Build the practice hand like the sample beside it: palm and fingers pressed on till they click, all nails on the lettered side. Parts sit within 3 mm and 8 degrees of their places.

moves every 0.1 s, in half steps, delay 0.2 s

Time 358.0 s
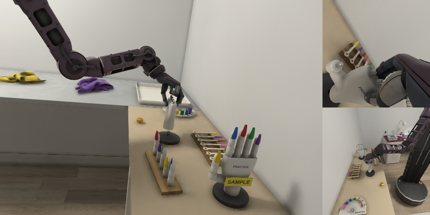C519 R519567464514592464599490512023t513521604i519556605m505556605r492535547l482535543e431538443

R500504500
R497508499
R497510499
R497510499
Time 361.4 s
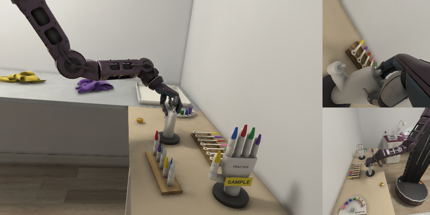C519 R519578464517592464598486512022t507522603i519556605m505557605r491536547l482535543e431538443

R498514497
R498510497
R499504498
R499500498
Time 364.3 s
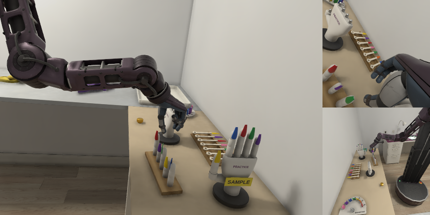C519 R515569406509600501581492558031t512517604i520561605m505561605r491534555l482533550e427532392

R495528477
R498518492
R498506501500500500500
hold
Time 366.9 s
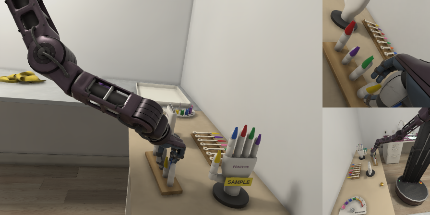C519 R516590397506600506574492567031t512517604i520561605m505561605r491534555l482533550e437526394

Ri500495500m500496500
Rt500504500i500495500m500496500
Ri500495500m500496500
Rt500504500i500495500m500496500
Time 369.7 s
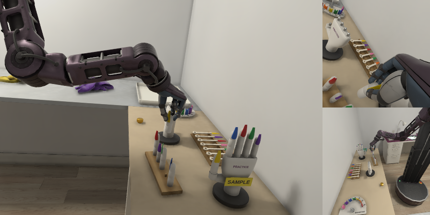C519 R513560414508600505582491556010t513528604i520548605m505552605r492536547l482535542e427530390

R481502608502516499500
R481508608503518498500
R483510609503518498500
R483510609501516497500
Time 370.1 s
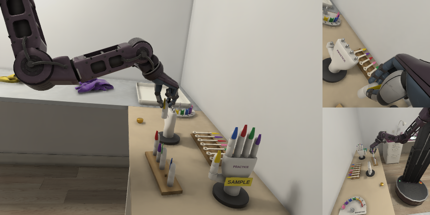C519 R510559436509599504588490546010t513528604i520548605m505551605r492536547l482535542e426535398

R487510609501516497500
R494514605502514499500
R502518599502514499500
R511520591501512497500
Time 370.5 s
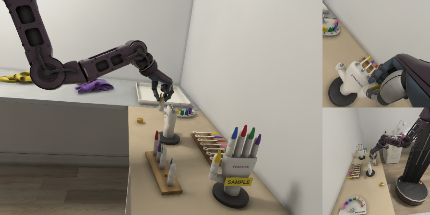C519 R508561458511599504593488534010t513528604i520548605m505551605r492536547l482535542e425541415

R521522576501510497500
R526522557500506500500
R527518537500504500500
R525516522
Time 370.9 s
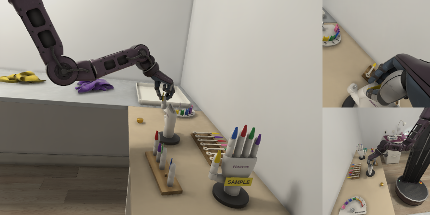C519 R512566476513599504596487526010t513528604i520548605m505551605r492536547l482535542e427541432

R514508508
hold
hold
R497498499t500512496
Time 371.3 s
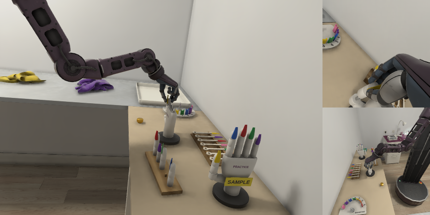C519 R516569480512599503596487525010t513528604i520548605m505551605r492536547l482535542e431538437

hold
R500500500500502500500
R499498498
R499498498
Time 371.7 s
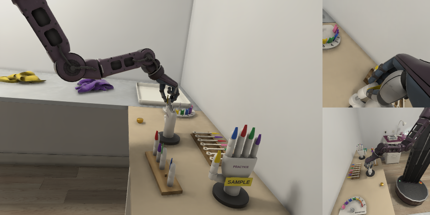C519 R516569480513599503596487525010t512528604i520548605m505552605r492536547l482535542e431539437

hold
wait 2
R497500499500504500500
R497500499499510503500
R500502500497514507500
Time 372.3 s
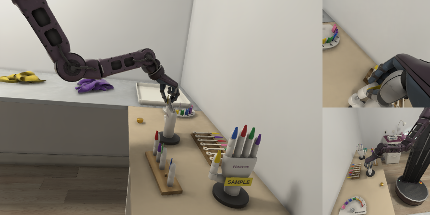C519 R516569480512599503596487524010t512528604i520548605m505552605r492536547l482535542e431538437

R500504500497516507500
R500504500497512507500
R498504501499506503500
R500504500
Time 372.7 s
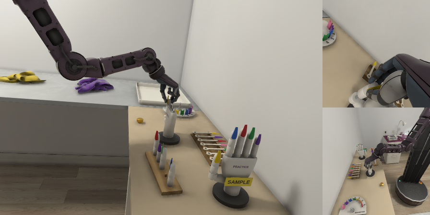C519 R516570479509600501598491516010t512528604i520548605m505552605r492536547l482535542e432538441

R497506499m500492496
R497506499
R497508499
R497508499
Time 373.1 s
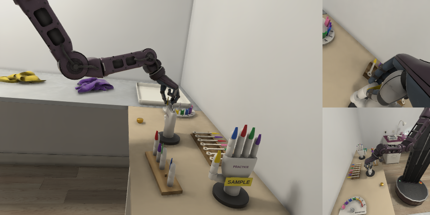C519 R517571480508600501599492513010t512528604i520548605m505551605r492536547l482535542e432537442

R497506499
R498506501
R500506500
R500504500
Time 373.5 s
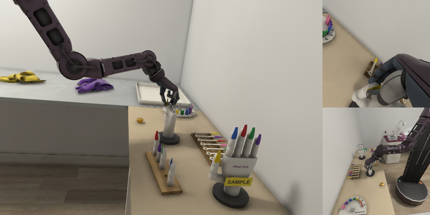C519 R516573479508600501599492513010t512528604i520548605m505551605r492536547l482535542e431538442

R497502499
R497500499
hold
hold
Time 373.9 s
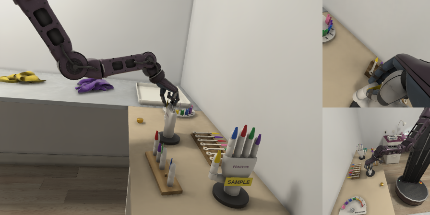C519 R517574480508600501599492513010t512527604i520548605m505551605r492536547l482535542e432538442

R498502501
R498506501
R497510499
R497512499
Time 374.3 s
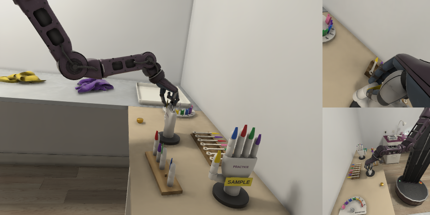C519 R517574480508600501599492513010t512527604i520547605m505551605r492536547l482535542e432538442

R497514499
R498518501
R500518500i499497499
R499520498
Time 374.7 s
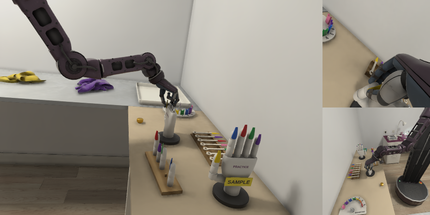C519 R516575480508600501599492513010t512527604i520547605m505551604r492536547l482535542e431538442

hold
R499516498
R499508498
R499502498m500494499
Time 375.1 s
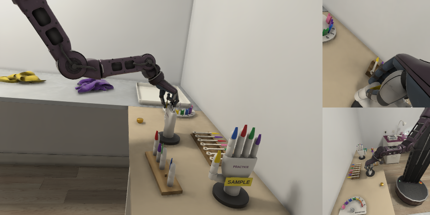C519 R516576480509600501599491513009t513527604i519547605m505550603r492536547l482535542e432537442

R499496498
R499492498
R499492498
hold
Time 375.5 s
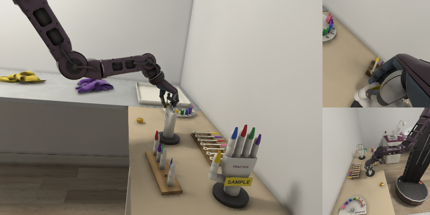C519 R516575480508600501599492513010t513527604i520547605m505551604r492536547l482535542e432538442

hold
hold
R497494499t499507498i500498499m500496498
R497492499t500499500i500499500m500499500
R497490499t500498500i500502500m500502500
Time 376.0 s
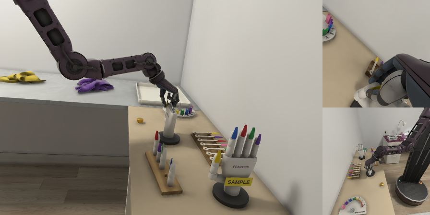C519 R517575480508600500599492513010t513527604i520547605m505551605r492536547l482535542e431538442

R497488499t500496500i500504500m500504500
R497478499t500491500i501513500m500510500r500500501l500500501
R499464498i500513500m500508500r500497503l501498504
R499448494t500496500i500508500r500499504l500499503
